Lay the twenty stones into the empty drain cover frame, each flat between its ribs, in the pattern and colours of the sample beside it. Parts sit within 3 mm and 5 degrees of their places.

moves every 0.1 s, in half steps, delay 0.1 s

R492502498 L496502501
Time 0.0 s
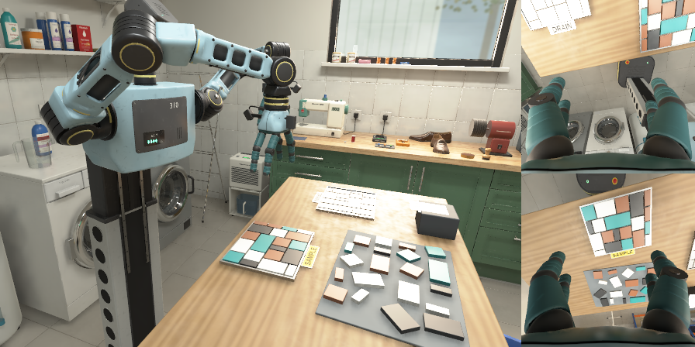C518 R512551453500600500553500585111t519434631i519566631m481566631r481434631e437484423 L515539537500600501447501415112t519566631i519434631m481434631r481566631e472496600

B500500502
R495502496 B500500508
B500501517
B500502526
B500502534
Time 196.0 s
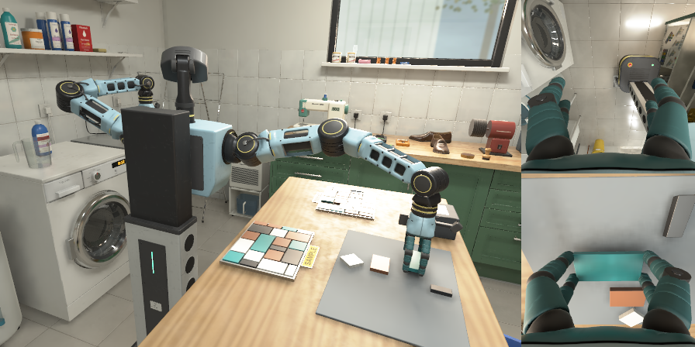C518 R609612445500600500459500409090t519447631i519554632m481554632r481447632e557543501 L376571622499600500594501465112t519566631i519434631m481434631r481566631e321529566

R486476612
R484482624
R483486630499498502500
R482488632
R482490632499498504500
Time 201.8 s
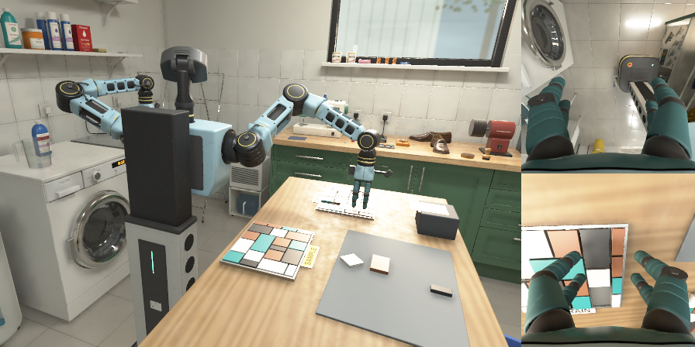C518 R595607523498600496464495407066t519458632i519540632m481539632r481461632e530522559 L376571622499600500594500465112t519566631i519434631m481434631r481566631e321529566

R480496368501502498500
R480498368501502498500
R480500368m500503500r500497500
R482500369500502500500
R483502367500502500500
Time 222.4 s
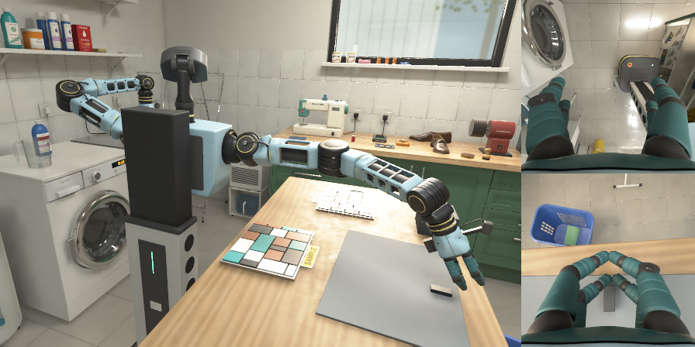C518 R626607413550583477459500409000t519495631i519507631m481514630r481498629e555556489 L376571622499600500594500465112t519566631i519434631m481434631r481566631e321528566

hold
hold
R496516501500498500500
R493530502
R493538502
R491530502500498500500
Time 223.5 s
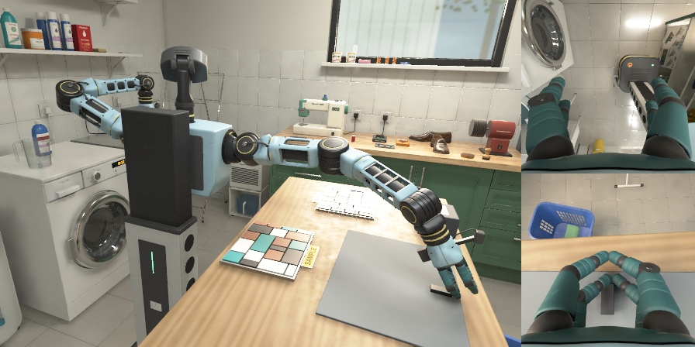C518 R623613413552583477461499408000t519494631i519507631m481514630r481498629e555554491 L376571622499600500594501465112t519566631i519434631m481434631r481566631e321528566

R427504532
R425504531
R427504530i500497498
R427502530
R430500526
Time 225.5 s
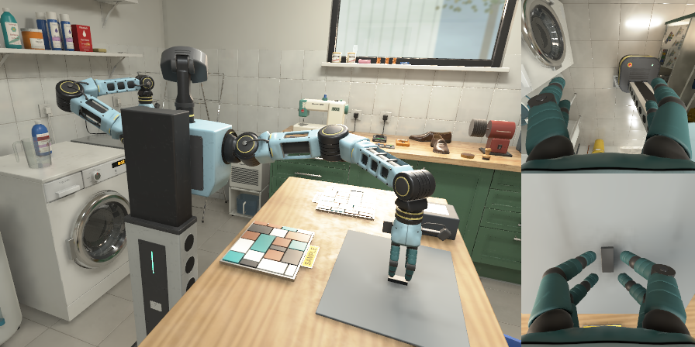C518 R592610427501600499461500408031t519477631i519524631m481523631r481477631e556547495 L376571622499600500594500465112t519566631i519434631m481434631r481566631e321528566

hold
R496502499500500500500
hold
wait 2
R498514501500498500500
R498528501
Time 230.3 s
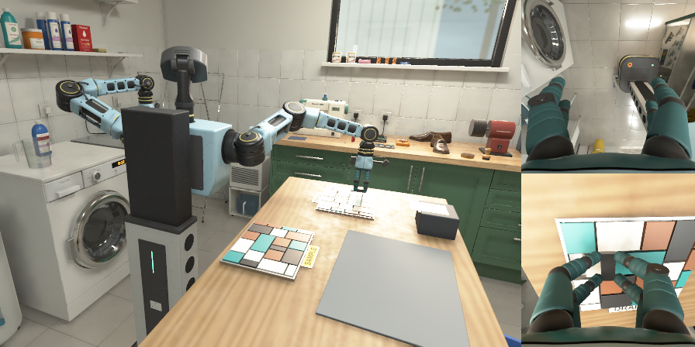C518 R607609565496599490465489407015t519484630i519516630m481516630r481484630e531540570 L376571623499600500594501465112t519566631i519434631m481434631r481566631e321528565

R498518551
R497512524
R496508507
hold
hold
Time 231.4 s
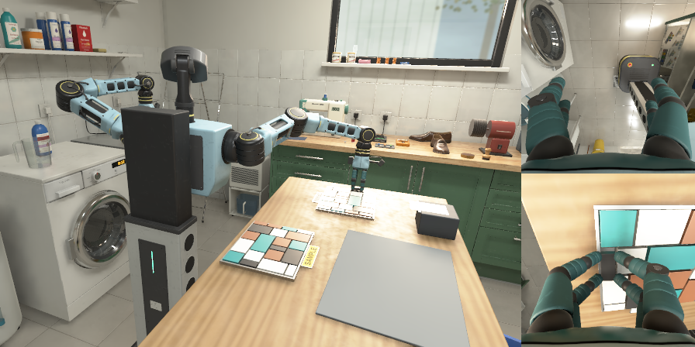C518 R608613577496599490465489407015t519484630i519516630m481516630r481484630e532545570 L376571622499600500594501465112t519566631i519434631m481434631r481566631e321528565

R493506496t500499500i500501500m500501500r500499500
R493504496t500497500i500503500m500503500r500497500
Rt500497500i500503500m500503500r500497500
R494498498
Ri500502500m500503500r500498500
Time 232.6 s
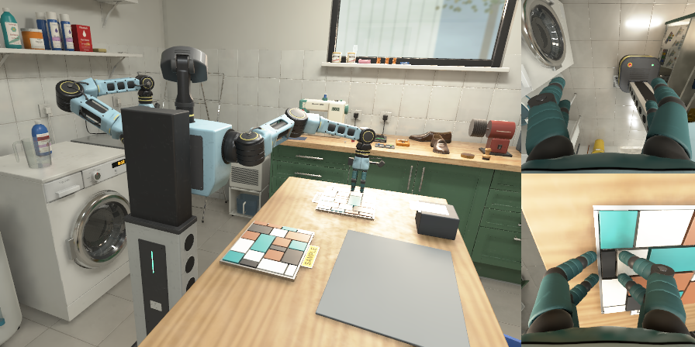C518 R608614577496599490465489407028t519477631i519522631m481522631r481478631e533545570 L376571622499600500594501465112t519566631i519434631m481434631r481566631e321528565

R493470496t500494500i500507500m500506500r500493500
R492458483502500499500t500482500i500519500m500518500r500481500
R492454469504500499500t500471500i500530500m500529500r500470500
R492448448507500498500t500464500i500537500m500537500r500463500
R493440434507500498500t500475500i500530500m500530500r500470500
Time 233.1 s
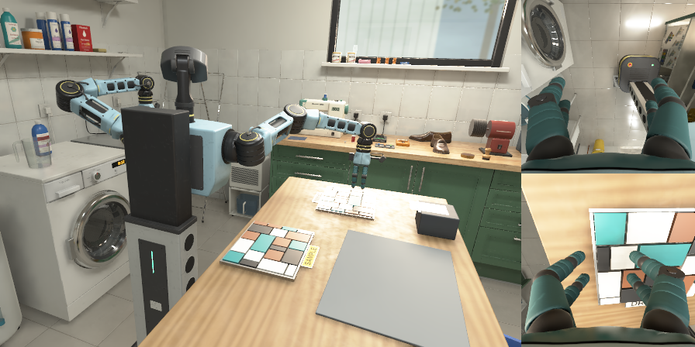C518 R608607574497600491465490407070t519456632i519542632m481541632r481458631e531542570 L376571623499600500594501465112t519566631i519434631m481434631r481566631e321528565

R492430423507500498500t500484499
R491426421507500498500i500508499r500492499
R490428423507500498500
R491434427507500498500
R491446442507500498500
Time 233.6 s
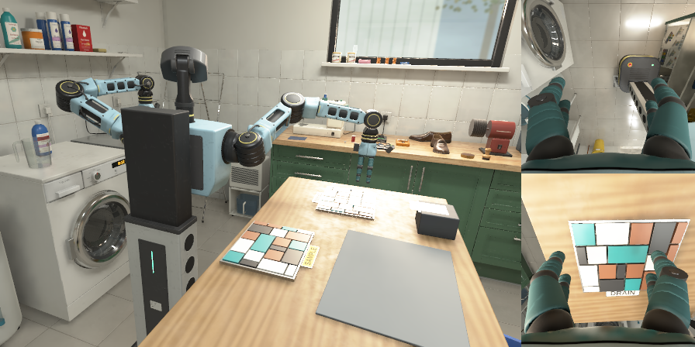C518 R607593559499600497465497406111t519434631i519566631m481566631r481434631e529531567 L376571622499600500594501465112t519566631i519434631m481434631r481566631e321528565

R493462457
R495478474502500499500
R495490488
hold
hold
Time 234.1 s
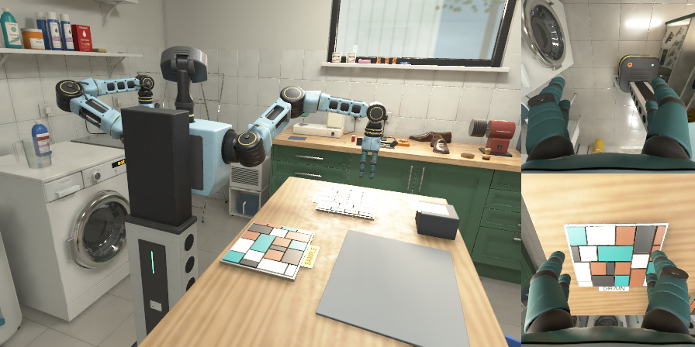C518 R607586552500600500465500406111t519434631i519566631m481566631r481434631e529525563 L376571622499600500594501465112t519566631i519434631m481434631r481566631e321528565

hold
hold
hold
hold
hold
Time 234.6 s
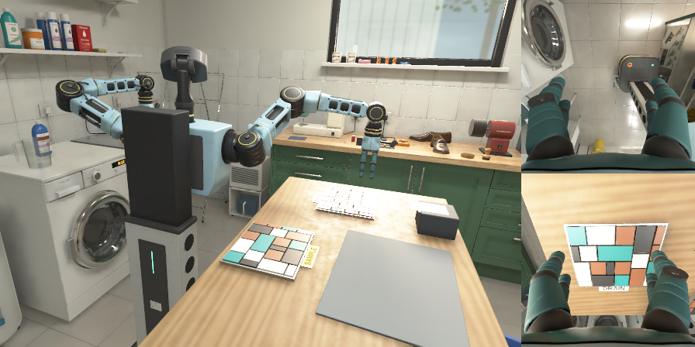C518 R607586552500600500465500406111t519434631i519566631m481566631r481434631e529525563 L376571622499600500594501465112t519566631i519434631m481434631r481566631e321528565

hold
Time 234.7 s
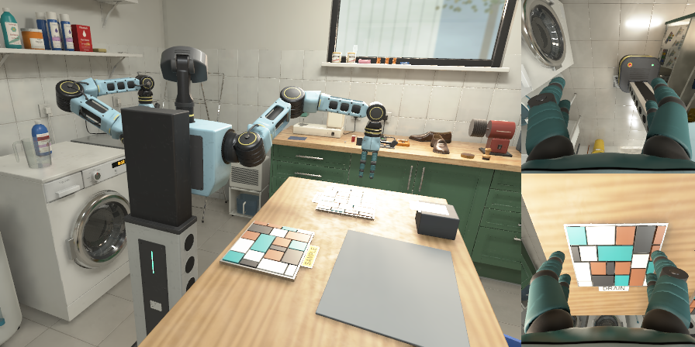C518 R607586552500600500465500406111t519434631i519566631m481566631r481434631e529525563 L376571622499600500594501465112t519566631i519434631m481434631r481566631e321528565

hold
hold
hold
hold
hold
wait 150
done
